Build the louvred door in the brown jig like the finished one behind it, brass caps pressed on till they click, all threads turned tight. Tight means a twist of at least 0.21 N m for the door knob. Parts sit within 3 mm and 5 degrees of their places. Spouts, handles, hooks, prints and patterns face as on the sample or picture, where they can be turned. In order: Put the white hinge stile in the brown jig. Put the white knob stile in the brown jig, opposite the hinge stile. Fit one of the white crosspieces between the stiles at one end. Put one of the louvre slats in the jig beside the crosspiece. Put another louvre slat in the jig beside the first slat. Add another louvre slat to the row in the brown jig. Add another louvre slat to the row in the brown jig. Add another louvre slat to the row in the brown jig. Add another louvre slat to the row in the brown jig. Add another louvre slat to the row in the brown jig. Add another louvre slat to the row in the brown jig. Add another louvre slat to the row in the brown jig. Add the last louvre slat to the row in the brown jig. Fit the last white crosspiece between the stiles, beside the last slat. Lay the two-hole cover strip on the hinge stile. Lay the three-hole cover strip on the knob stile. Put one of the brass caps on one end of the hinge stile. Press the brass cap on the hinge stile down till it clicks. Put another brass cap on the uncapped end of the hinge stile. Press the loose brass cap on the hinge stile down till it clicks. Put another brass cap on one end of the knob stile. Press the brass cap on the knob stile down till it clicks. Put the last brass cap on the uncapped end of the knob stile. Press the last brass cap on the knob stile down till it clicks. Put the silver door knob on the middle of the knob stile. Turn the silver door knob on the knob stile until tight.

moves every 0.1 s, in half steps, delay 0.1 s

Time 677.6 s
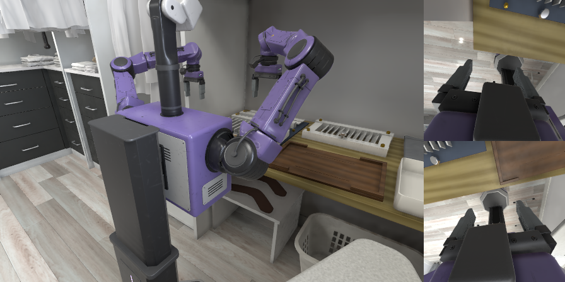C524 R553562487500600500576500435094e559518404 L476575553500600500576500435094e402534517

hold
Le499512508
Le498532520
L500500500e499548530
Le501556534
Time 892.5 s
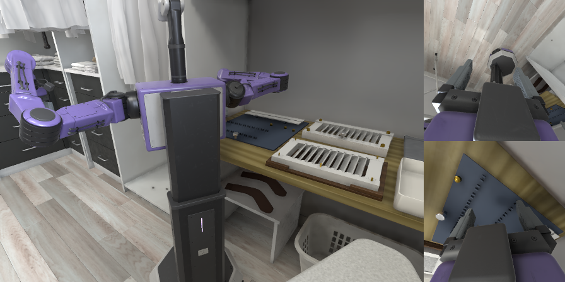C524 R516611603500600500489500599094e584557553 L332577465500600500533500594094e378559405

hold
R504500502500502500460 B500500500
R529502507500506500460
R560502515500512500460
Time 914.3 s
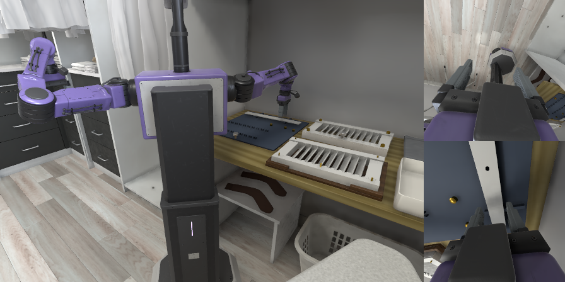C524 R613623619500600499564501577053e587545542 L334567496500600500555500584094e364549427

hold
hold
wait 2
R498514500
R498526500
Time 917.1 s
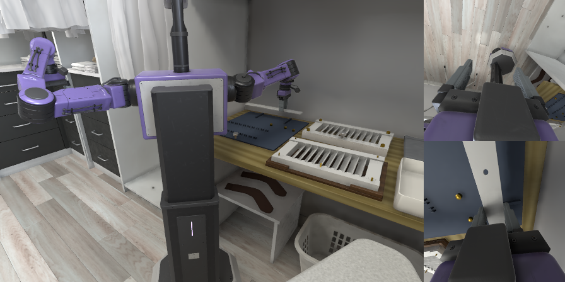C524 R613613619500600501564499577041e589542540 L334567496500600500555500584094e364549427

hold
hold
hold
B500500497
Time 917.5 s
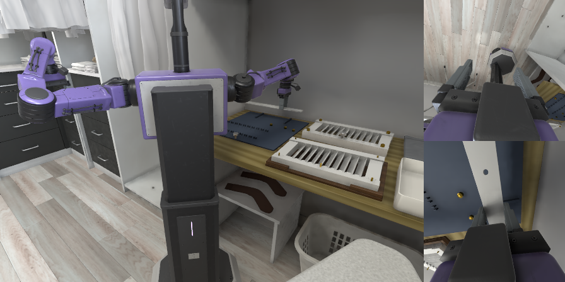C524 R613611619500600500564500577041e589541540 L334567496500600500555500584094e364549427

B500500487
B500500473
R504500498 L502500502 B500500458
B500500447
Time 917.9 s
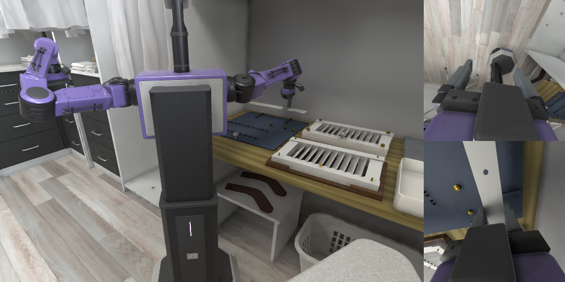C524 R619611612500600500568500573041e591541536 L335567503500600500559500581094e362549431

R504500496 L502498502 B500500437
B500500429
R502500496 L500500502 B500500424
B500500422
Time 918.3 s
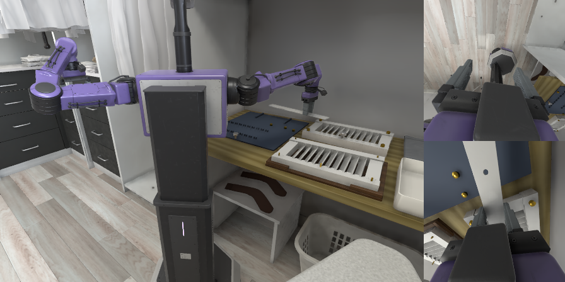C524 R643611581500600500581500559041e600541513 L343567528500600500573500568094e356549451

B500500423
B500500427
B500500433
B500500442
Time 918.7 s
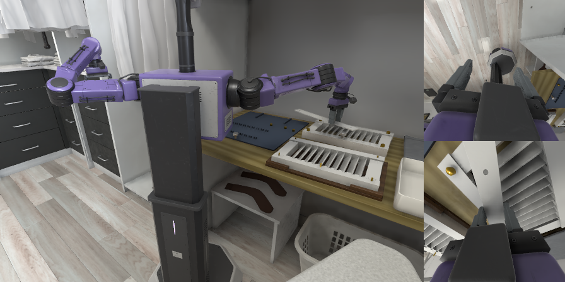C524 R662611541500600500592500540041e605541483 L358567555500600500586500551094e353549477

R498498502 B500500453
L498500498 B500500466
R498498504 B500500480
R498498504 L496500498
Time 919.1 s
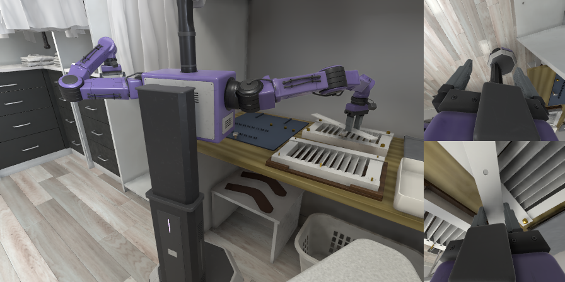C524 R669611516500600501596500528041e605541464 L369567568500600500592500540094e355548494

R499498506
hold
R498500502
hold
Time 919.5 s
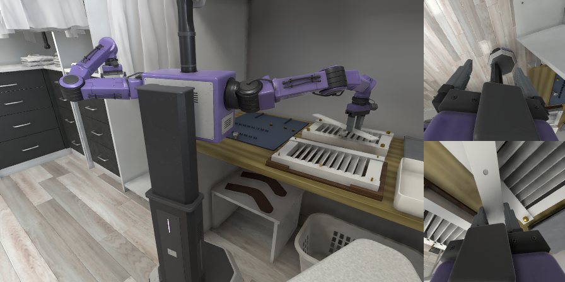C524 R669611516500600500596500528041e605541463 L369567569500600500592500539094e355549495

hold
hold
hold
R486500479500496500500
R472502454500490500500
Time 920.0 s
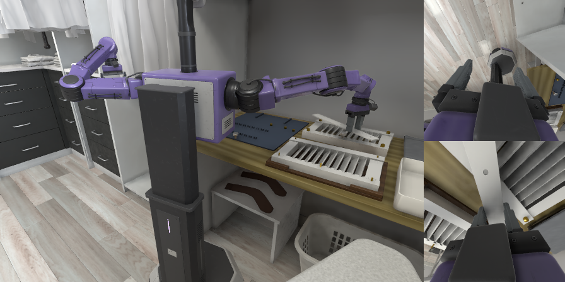C524 R669611516500600500596500528041e605541463 L369567569500600500592500539094e355549495

R451504424500482500500
R437504401502476502500
R426506390502472502500
R420508389500470502500
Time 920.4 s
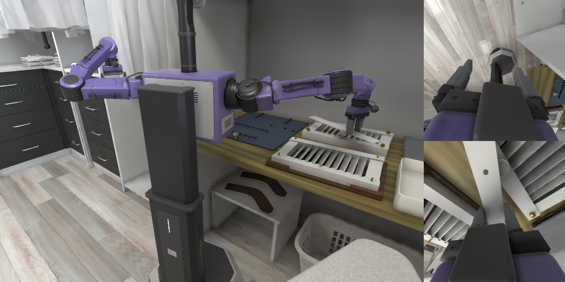C524 R663611507501600500594499535041e604543448 L369567569500600500592500539094e355549495

R418508389500470502500e436650373
R419508387500470502500e424640394
R423504380498472500500e415620409
R424504374498472500500
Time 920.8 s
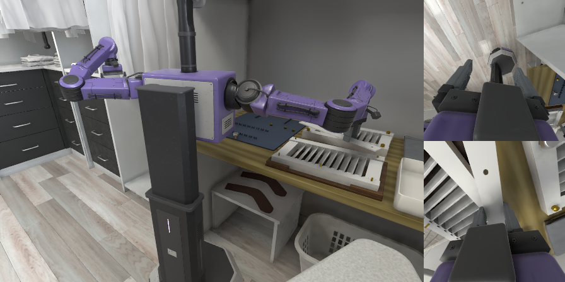C524 R651613490499600502587499550041e596565426 L369567569500600500592500539094e355549495

R424504372498472500500
R422506372498472502500
R422506374498472502500
R423506378498472502500e393516425
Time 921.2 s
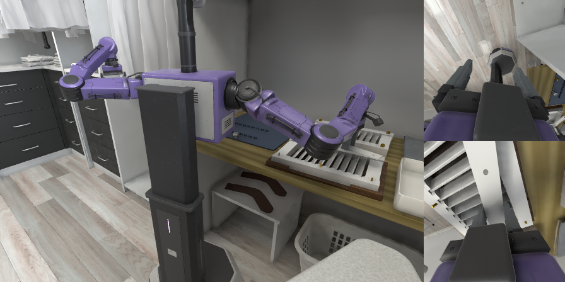C524 R639613471500600502578499562041e581580413 L369567569500600500592500539094e355549495

R425506384498472502500e393496427
R430508392498474502500e397478431
R439510405498478502500e406474442
R451516420498482502500e418482457
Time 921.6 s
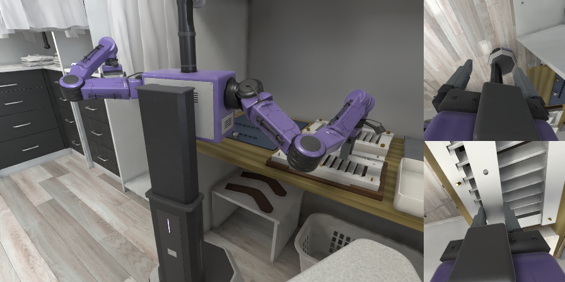C524 R627614454499600502568499573041e564582402 L369567569500600500592500539094e355549495

R465522443500486500500e437492474
R479528464e457500486
hold
R495514492
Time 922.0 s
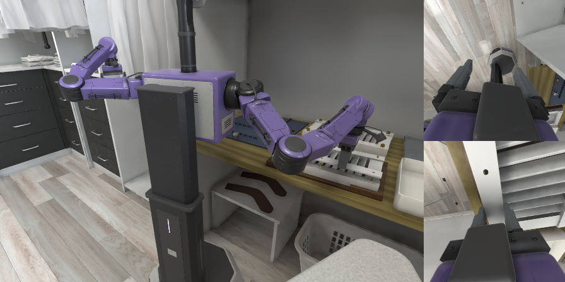C524 R621618443499600502562499579041e553581397 L369567569500600500592500539094e355549495

hold
hold
hold
hold
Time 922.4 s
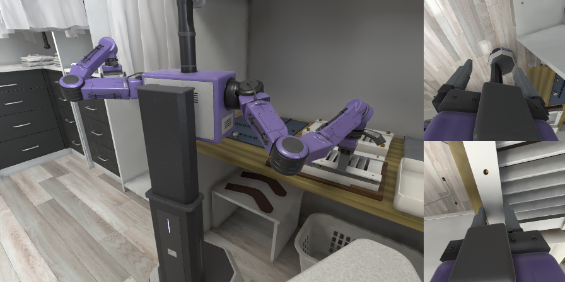C524 R620619442499600502561499579041e551581397 L369567569500600500592500539094e355549495

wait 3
R500500500500500502500
R502502502e506486495
R502506502e506482495
R502510502e503482494
hold
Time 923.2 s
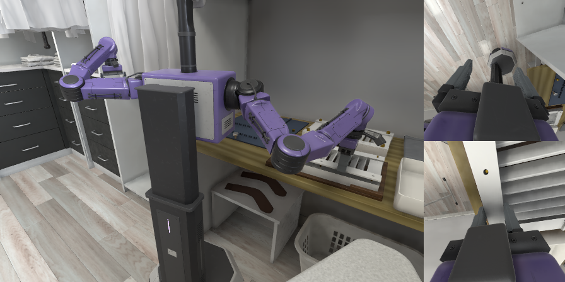C524 R620620442498600502561500579041e552579396 L369567569500600500592500539094e355549495

hold
hold
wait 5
R500502500
R500504500498500498500
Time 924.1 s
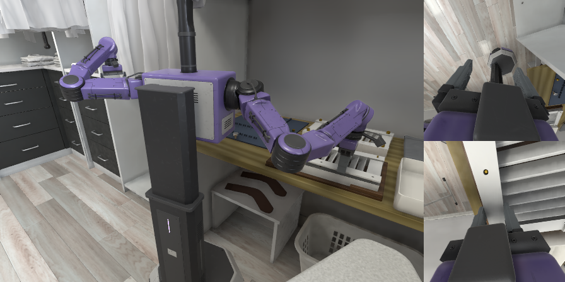C524 R620621442498600502561500579041e552578396 L369567569500600500592500539094e355549495

hold
R500504500
R498504500e500492498
R498506500e497486494
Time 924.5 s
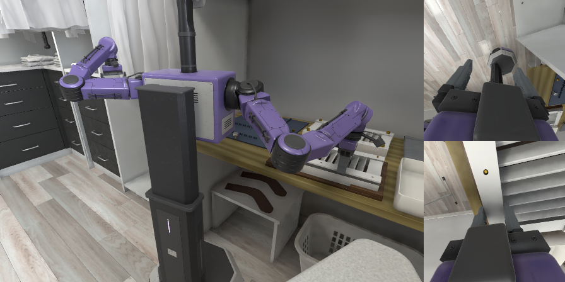C524 R620621442499600501561500579041e552578396 L369567569500600500592500539094e355549495

R500508500e499484494
R500512500e499484494
R500512500e499484494
R500510500500500498500e499482494
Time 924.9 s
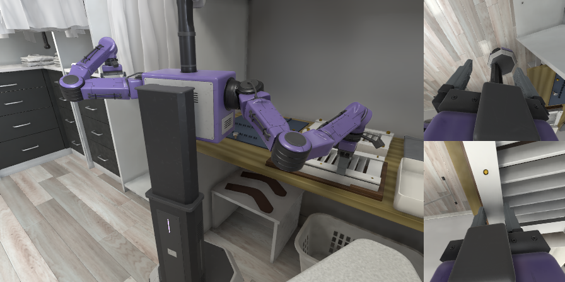C524 R620623442499600501561500579041e552576395 L369567569500600500592500539094e355549495

R500508500e499482494
R500506500e500486496
Re502490498
hold
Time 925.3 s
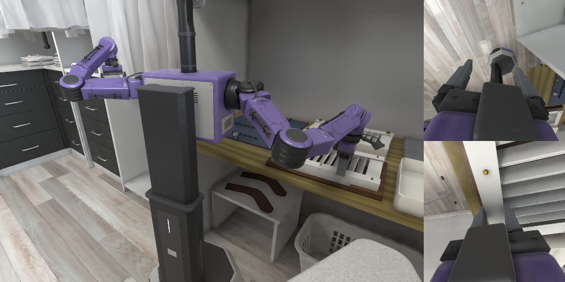C524 R620624442500600500561500579041e552574394 L369567569500600500592500539094e355549495

hold
hold
R500502500500500500510
hold
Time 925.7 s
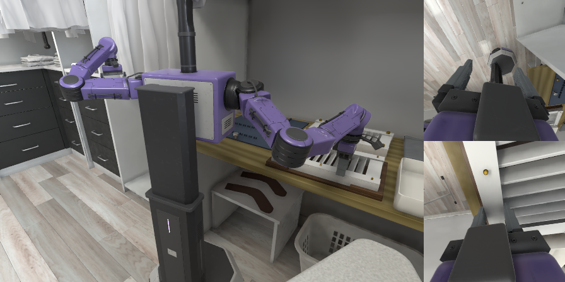C524 R620624442500600500561500579041e552573394 L369567569500600500592500539094e355549495

hold
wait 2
R500498500
R500494500
R500478502
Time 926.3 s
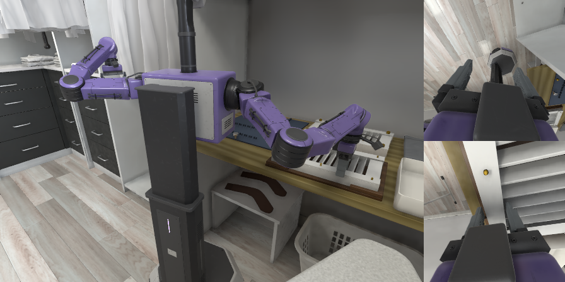C524 R620624442500600500561500579051e552573394 L369567569500600500592500539094e355549495

R500462504
R498464504
hold
hold
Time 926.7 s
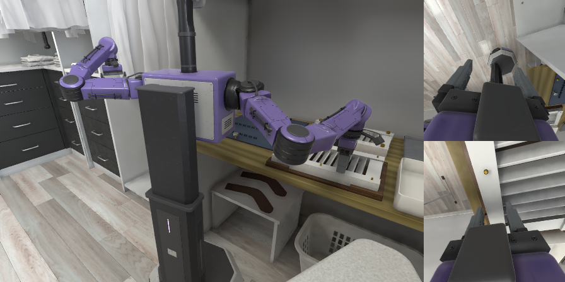C524 R620620443500600500561500579051e552571394 L369567569500600500592500539094e355549495

hold
hold
R497484528500510500478
R489472561500520500500
R483470600500530500500e559462513
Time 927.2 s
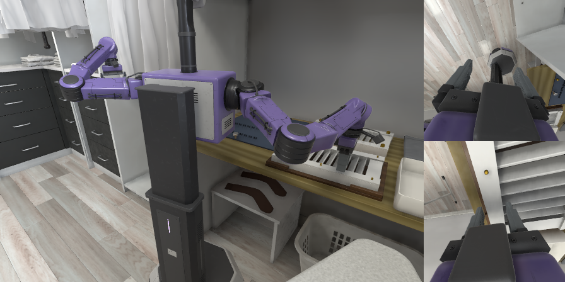C524 R620619443500600500562500579042e553570393 L369567569500600500592500539094e355549495

R477478625500536500500e576462523
R475488641500540500500e594464538
R473496647500540500500
R471500647500542502500
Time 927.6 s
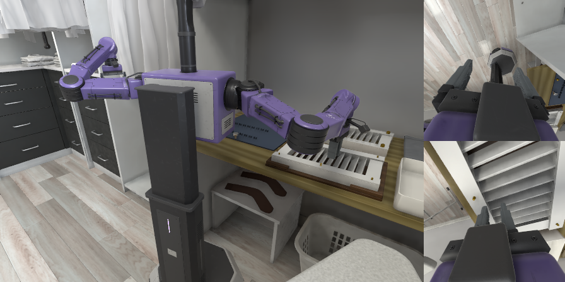C524 R617615460500600500574500567029e563563396 L369567569500600500592500539094e355549495

R471500647502542502500
R471500649502542500500
R471500649502542500500
R471500649500542500500
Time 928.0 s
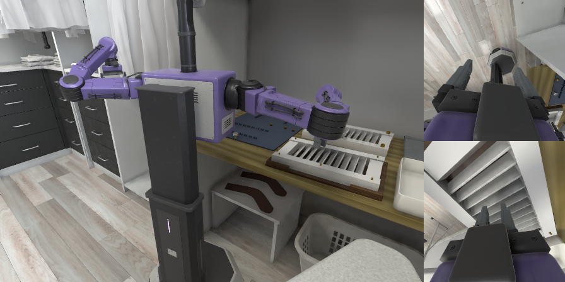C524 R613615483500600500587500549029e580558406 L369567569500600500592500539094e355549495

R471500649502542500500
R471498651502542500500
R473498651502542500500
R473498649502542500500
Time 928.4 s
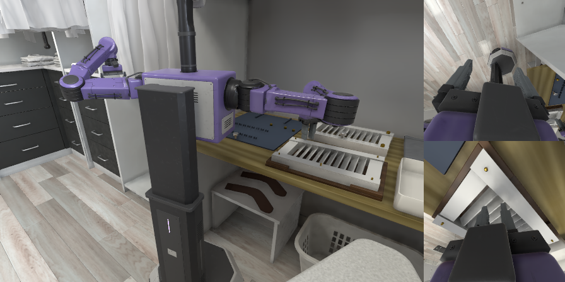C524 R608615509500600500597500525029e598554429 L369567569500600500592500539094e355549495

R473500649502542500500
R473500649502542500500
R473498651502542500500
R473498651502542500500
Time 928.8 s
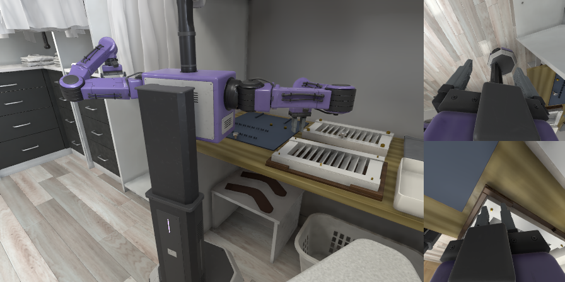C524 R605615529500600500600500506029e604552446 L369567569500600500592500539094e355549495

R473498651502542498500e501488648
R473498651502542498500e488490652
R473498649502542500500e477494647
R473498649502542500500e463494650
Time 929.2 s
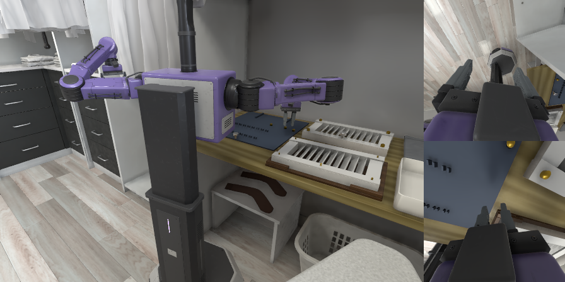C524 R600615552500600500599500484029e606550469 L369567569500600500592500539094e355549495

R475498649502544500500e451496647
R475500649502542500500e439502642
R477498647502542498500e424504639
R476506637502538498500e414512634
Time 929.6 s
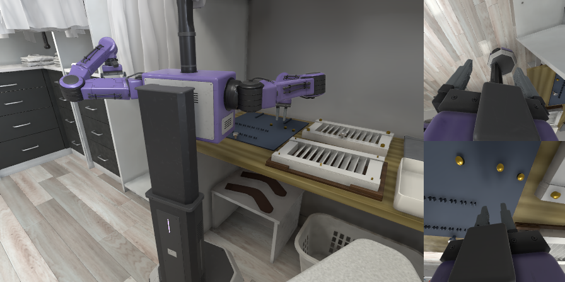C524 R596615575499600499592500462029e599549492 L369567569500600500592500539094e355549495

R479514624502536498500e405520623
R483530602502530500500
R489542579502522500500
R495550551502514500500
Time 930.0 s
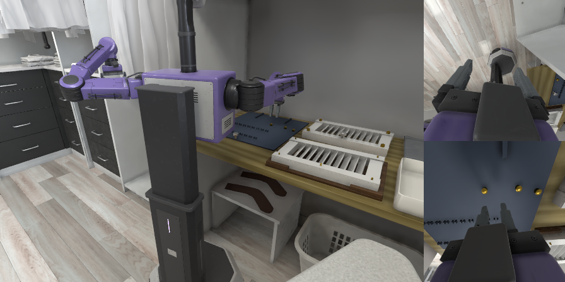C524 R592617595499600499583500444029e585552513 L369567569500600500592500539094e355549495

R501550528
R503538512502504498500
hold
hold
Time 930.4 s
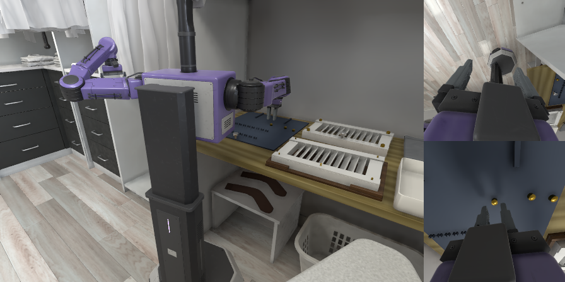C524 R591624602499600499580500439029e576557520 L369567569500600500592500539094e355549495

hold
hold
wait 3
R502516500
R502532500
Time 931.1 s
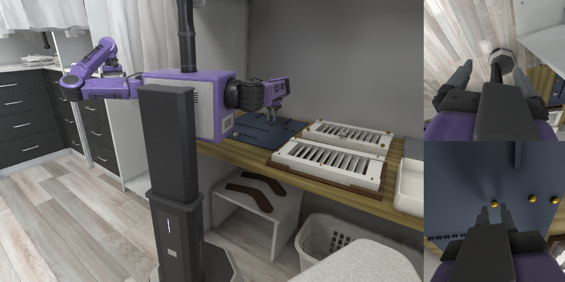C524 R591625602500600500579500439029e576558521 L369567569500600500592500539094e355549495

R502544500
R502544500
R500532500
hold
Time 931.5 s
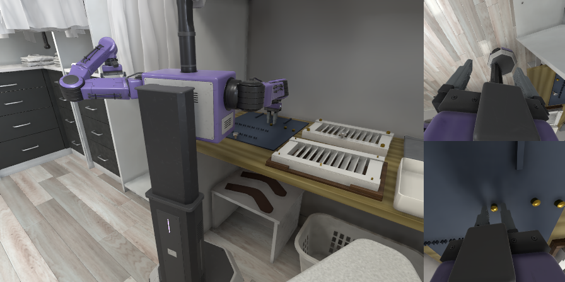C524 R592631602500600500579500439029e574560522 L369567569500600500592500539094e355549495

hold
hold
hold
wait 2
R500500498500500500472
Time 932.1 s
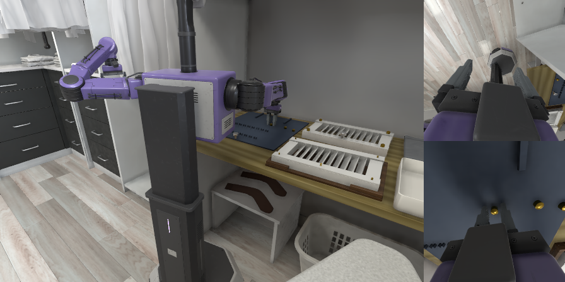C524 R592633602500600500579500439029e573561522 L369567569500600500592500539094e355549495

hold
hold
hold
hold
R500498500
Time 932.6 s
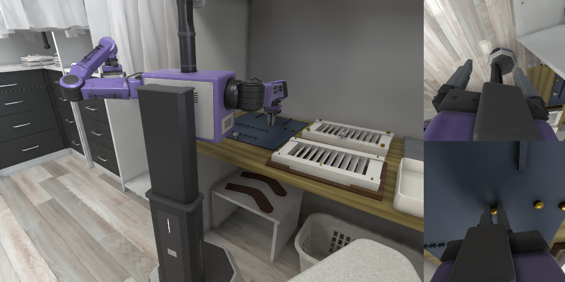C524 R592633602500600500579500439016e574561522 L369567569500600500592500539094e355549495

R500484500
R502458500
R505430493
R514406481e547454466
R527408461
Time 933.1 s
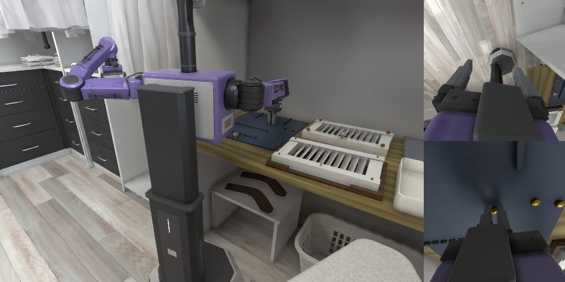C524 R592628602500600500579500439016e575559521 L369567569500600500592500539094e355549495

R541428440
R559456418
R571478397
R580490384e584488384
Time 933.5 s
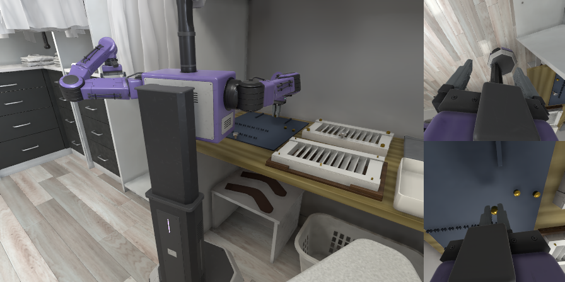C524 R597616595501600500579500439016e586552512 L369567569500600500592500539094e355549495

R583494376
R585496374
R585496372
R585498372e543502380
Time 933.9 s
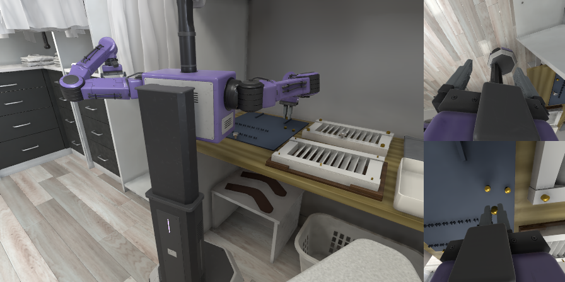C524 R609614577500600501579500439016e599550494 L369567569500600500592500539094e355549495

R583498372
R583498372
R581498370
R581498370
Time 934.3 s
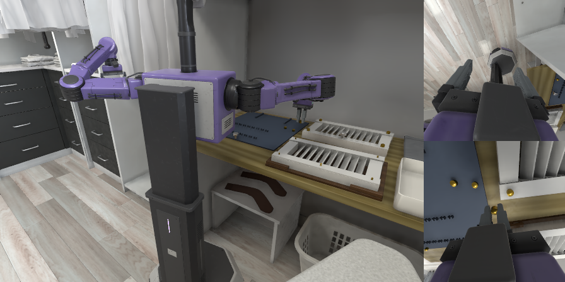C524 R622614557500600501579500439016e605550475 L369567569500600500592500539094e355549495

R579496370
R579496370
R576496369
R574498369
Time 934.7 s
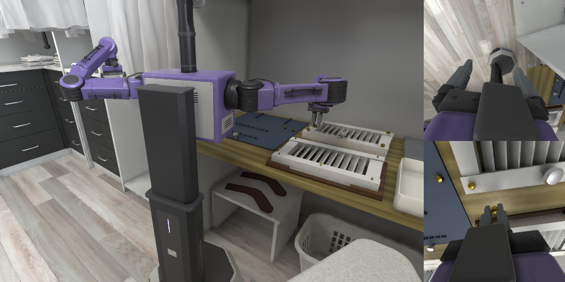C524 R635613537500600501579500439016e606550458 L369567569500600500592500539094e355549495

R574498369
R574498369
R572496367
R572496367
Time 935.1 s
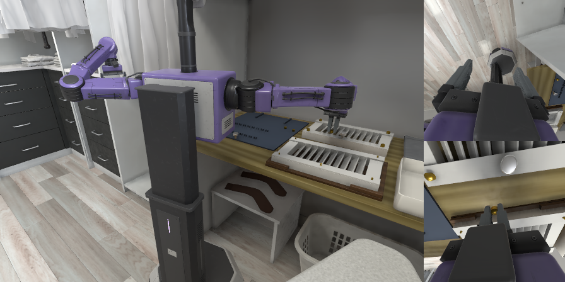C524 R647613517500600500579500439016e604552444 L369567569500600500592500539094e355549495

R570496365
R570498365
R570496365
R568496367
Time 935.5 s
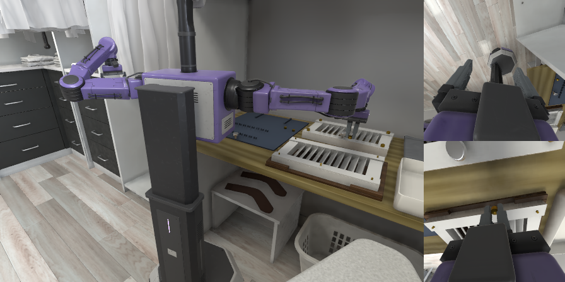C524 R658612496500600500579500439016e601554434 L369567569500600500592500539094e355549495

R565496372
R556500388
R542506414
R527508443
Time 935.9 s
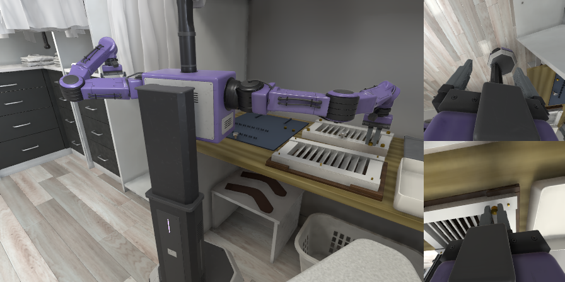C524 R668612476500600500579501439016e598555429 L369567569500600500592500539094e355549495

R515506469
hold
hold
R500500500
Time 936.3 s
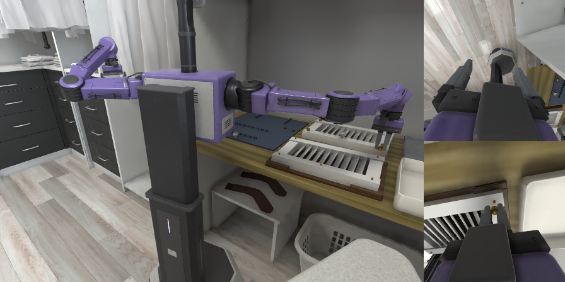C524 R672613469500600500579500439016e598555428 L369567569500600500592500539094e355549495

hold
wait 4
R500516500500498500500
R500532502
R500538502
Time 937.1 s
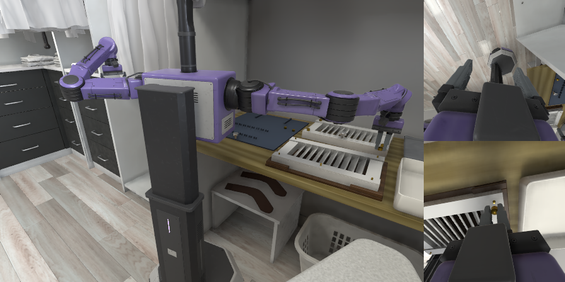C524 R672614469500600500580500439016e598555428 L369567569500600500592500539094e355549495

R500534502
R500524500
R498518500
R498516500
